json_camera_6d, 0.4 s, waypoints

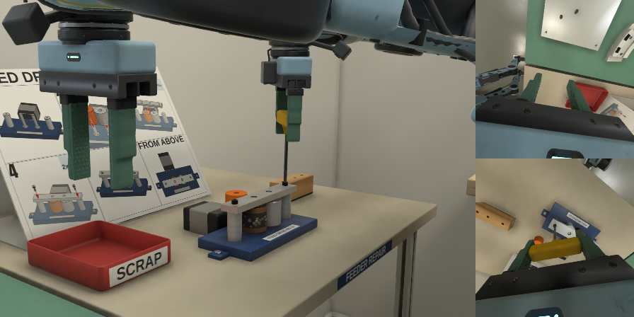R 83 -47 908, -2 98 19, 12 19 -97, 79. L -131 12 519, -1 98 19, -81 -12 58, 50. Base. Camera 289, 0 -98 -19
{"right": {"position": [0.083, -0.047, 0.908], "rotation": [0.992, -0.007, 0.124, 0.123, 0.186, -0.975], "gripper": 0.079}, "left": {"position": [-0.131, 0.012, 0.519], "rotation": [-0.590, 0.150, -0.794, -0.808, -0.123, 0.577], "gripper": 0.050}, "base": [0.000, 0.000, 0.000]}

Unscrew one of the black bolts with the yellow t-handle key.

{"right": {"position": [0.084, -0.045, 0.910], "rotation": [0.952, -0.050, 0.301, 0.305, 0.180, -0.935], "gripper": 0.069}, "left": {"position": [-0.131, 0.011, 0.519], "rotation": [-0.590, 0.150, -0.794, -0.808, -0.123, 0.577], "gripper": 0.050}, "base": [0.000, 0.000, 0.000]}
